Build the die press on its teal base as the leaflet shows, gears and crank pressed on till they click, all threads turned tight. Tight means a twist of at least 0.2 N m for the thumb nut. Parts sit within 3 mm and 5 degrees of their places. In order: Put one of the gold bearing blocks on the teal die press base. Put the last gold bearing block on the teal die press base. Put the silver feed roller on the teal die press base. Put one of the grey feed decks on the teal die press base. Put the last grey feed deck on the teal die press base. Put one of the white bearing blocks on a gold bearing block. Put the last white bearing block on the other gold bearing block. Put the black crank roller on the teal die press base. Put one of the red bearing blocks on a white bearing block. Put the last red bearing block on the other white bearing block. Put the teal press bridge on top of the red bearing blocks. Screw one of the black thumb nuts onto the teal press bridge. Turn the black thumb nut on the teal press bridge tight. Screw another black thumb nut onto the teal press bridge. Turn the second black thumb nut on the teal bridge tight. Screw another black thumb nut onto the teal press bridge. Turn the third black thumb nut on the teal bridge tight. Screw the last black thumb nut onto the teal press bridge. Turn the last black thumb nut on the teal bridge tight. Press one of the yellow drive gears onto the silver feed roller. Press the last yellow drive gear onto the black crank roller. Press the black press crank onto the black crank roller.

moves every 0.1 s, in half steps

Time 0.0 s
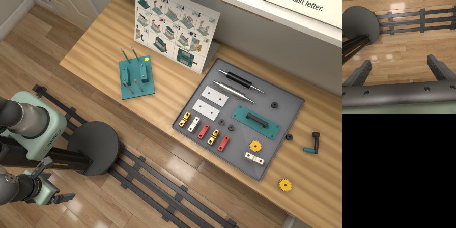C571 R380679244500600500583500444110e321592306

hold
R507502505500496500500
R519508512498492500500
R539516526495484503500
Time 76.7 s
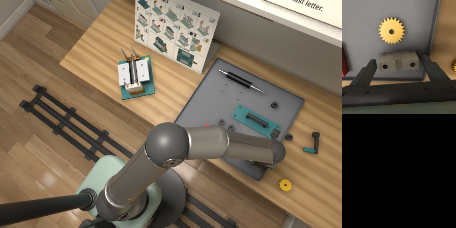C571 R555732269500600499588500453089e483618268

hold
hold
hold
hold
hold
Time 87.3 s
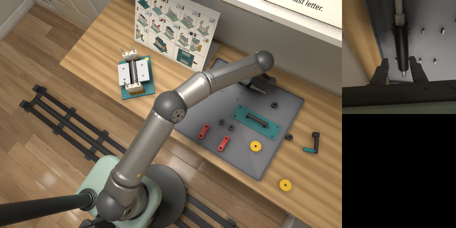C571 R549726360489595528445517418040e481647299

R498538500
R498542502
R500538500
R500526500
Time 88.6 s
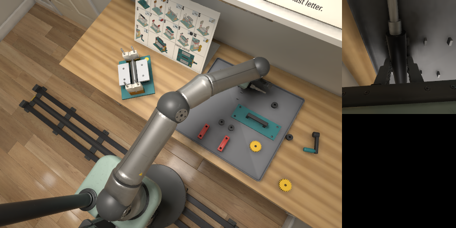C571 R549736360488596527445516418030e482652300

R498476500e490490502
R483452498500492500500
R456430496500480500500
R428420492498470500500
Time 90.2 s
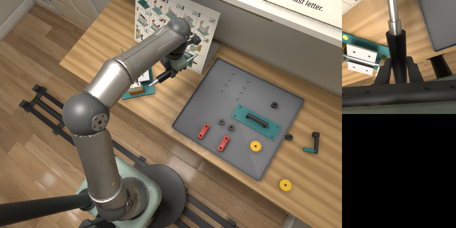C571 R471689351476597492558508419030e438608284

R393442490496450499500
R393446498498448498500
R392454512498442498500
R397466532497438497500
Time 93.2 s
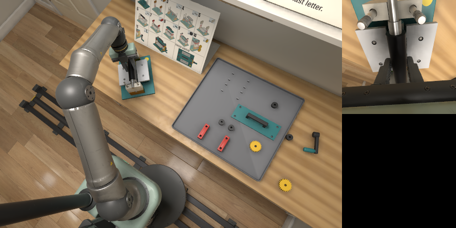C571 R424718374504597476599500515032e418626305

hold
hold
R500492498
R500478498
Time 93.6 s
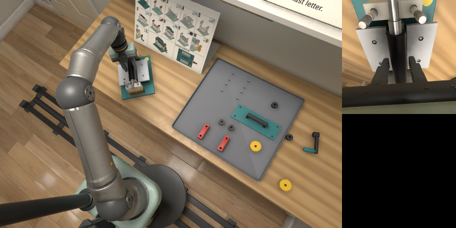C571 R424717374504597475599500516038e418626304

R503454497
R510428491498498500500
R525416476498492500500
R544424459496488499500
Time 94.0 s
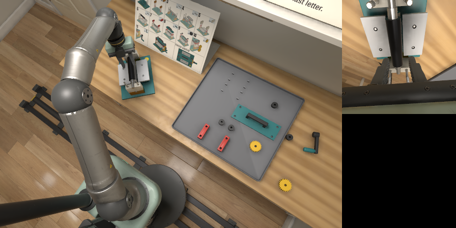C571 R426703371505597475598500518038e419620299

R563442443493482497500
R578466431493478497500e519452448
R586482421493476497500e519456447
R588492418491474498500e523460448
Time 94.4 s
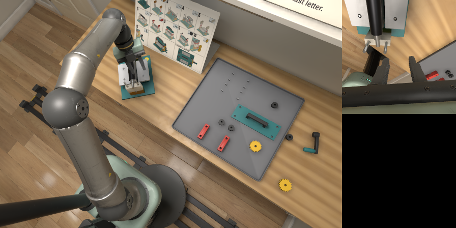C571 R443694356511595472594500534038e424609288

R590500420491474498500e524466451
R590508420493474497500
R588516420493474495540
R589522422493476495540
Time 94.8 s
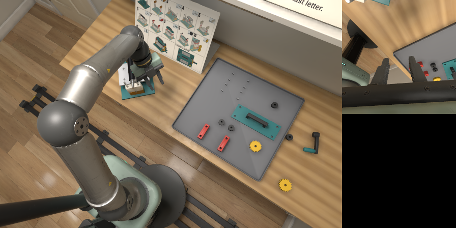C571 R463696338518593470585500552038e429602277

R585530425495476495540
R583536425495476495512
R582544428495476495500
R582550430495478495500
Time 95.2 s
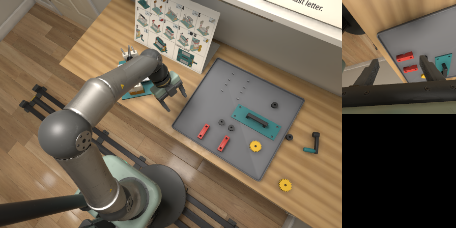C571 R482704321527591470574500567080e434599271

R580552430495478495500
R578552431495476495500
R575552434497478495500
R570554439497480495500
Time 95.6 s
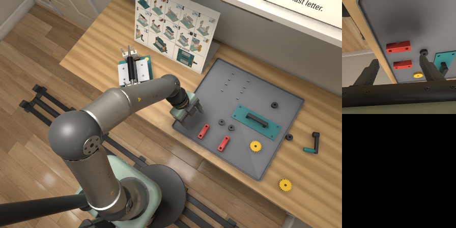C571 R499716305535589472562500579080e439600271

R549550456497486495500
R524542478499494496500
R507528494e501512522
Re497506513
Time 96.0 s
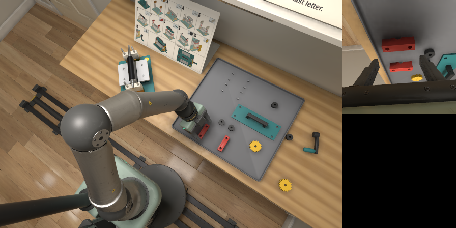C571 R506725299539588473556500583080e442603276

hold
hold
R500500500
R500506500
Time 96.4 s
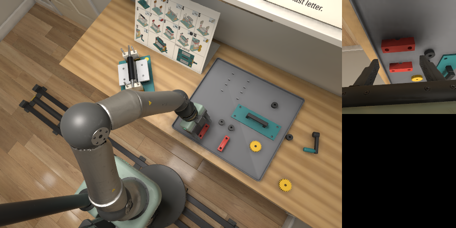C571 R506725299539588473556500583080e442603276

R502520500
R502532500500498502500
R500540500
R500540500
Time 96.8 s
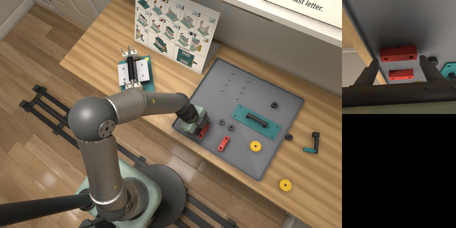C571 R506733299539588474556500583080e443606281

R500534500
R500520500
R500508500
hold
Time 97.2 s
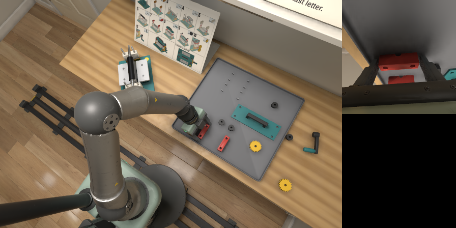C571 R507737299539588474556500583080e444609285

hold
R500500500500500500479
hold
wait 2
R498498500
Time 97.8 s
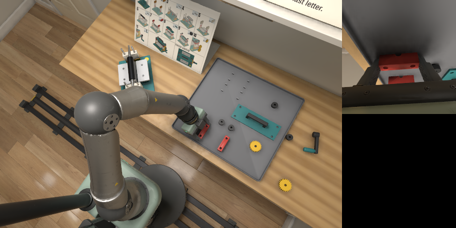C571 R506737299539588474556500583071e444609285

R498484500
R493466504500502500500
R473448518500508500500
R448438534500516500500
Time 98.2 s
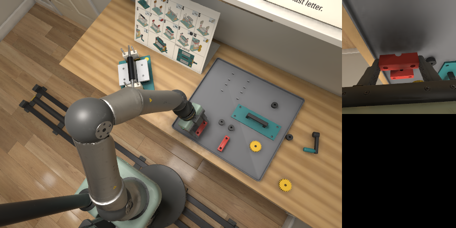C571 R502728302538589473559500581071e442605280

R425442548500524500500
R411452557500526500500
R405456561498528500500
R405458561498530500500
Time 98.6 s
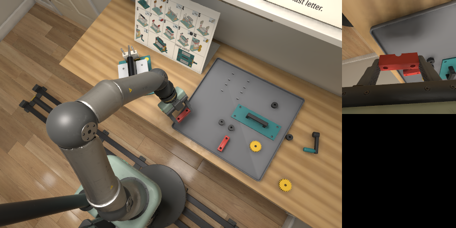C571 R482717315531588465574500567071e434602277

R406458563500530500500e464506514
R404458563500528500500
R403458561500528500500
R405458561500530500500
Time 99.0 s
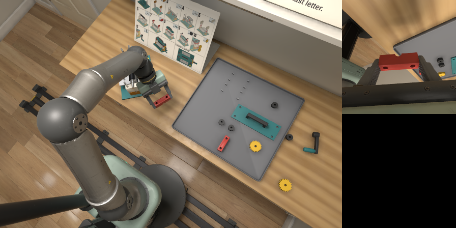C571 R461707329523588460587499549071e427604280

R406458563498530502500
R406458563498528502500
R406458563500528500500
R405462561500528500500
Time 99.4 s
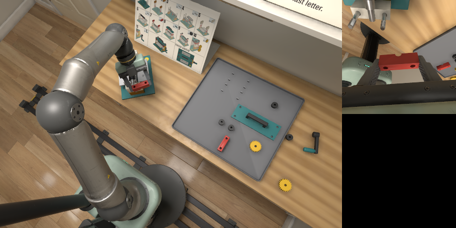C571 R440697343514588455596500528071e422608286

R414484557500526500500
R427510548500522500500
R457528528500514500500
R486532509
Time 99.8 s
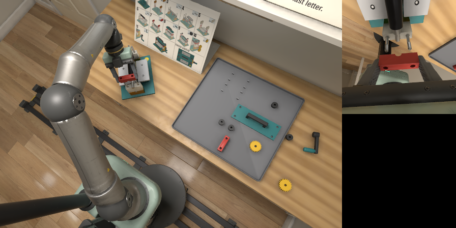C571 R427700351508588453599499515071e418615294

R500520500
hold
hold
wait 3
R502502500
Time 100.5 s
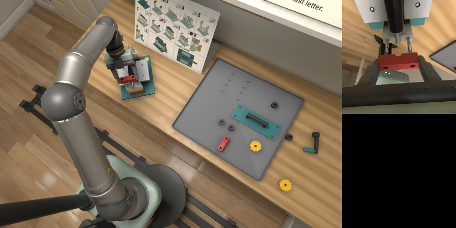C571 R427701351507588454599500515071e418615295

hold
hold
hold
R500500502509500502500e495490487
R501500504517500504500
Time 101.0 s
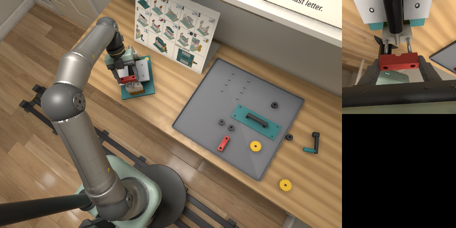C571 R427702351507590456599500515071e417615294

R499500504521500503500
R501500506519500504500
R500500502511500502500
hold
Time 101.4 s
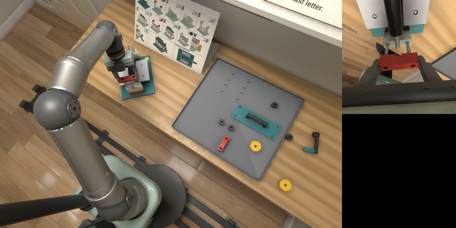C571 R427702352505595468599500515071e418610288

hold
hold
R500498498492500500500
R499498496483500498500
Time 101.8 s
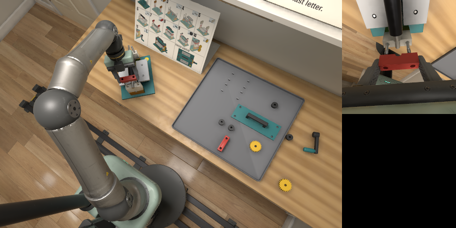C571 R427702352505594465599500515071e418611289

R499498496481500496500
R497498497481500496500
hold
hold
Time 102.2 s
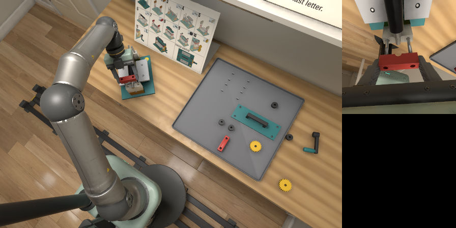C571 R427701351507589454599500515071e417615294

R502498498500500500500
hold
R500502500
R500508500
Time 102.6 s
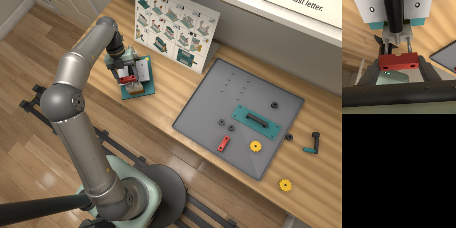C571 R427702351507589454599500515071e417615294

R498516500498500500500
R498522500
R500524500
R502524500
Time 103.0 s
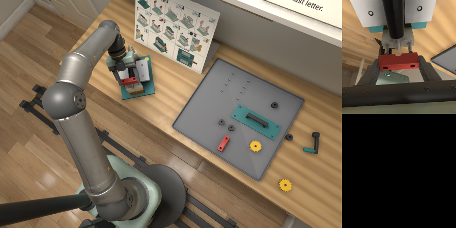C571 R427706351507588453599500515071e417617296

R500520500
R500512500
hold
hold
hold
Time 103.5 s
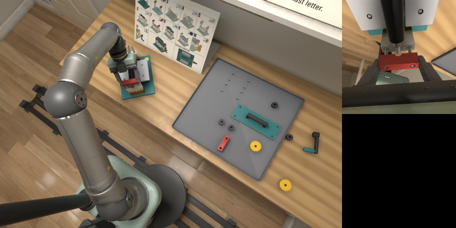C571 R427709351507588453599500515071e417618297

R500510498
R500522498
R500526498
R500524500500500500500
